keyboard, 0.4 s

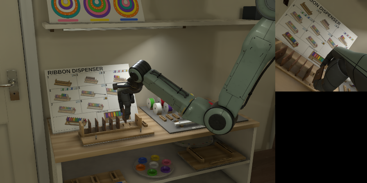R -59 447 1202, -3 99 10, -35 -10 93, 28, tips 19 23 149, 19 88 150, 8 54 76, -13 51 67. Base. Camera 542, 0 28 96, 100 0 0

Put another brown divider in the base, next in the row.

> a1 f13 x15
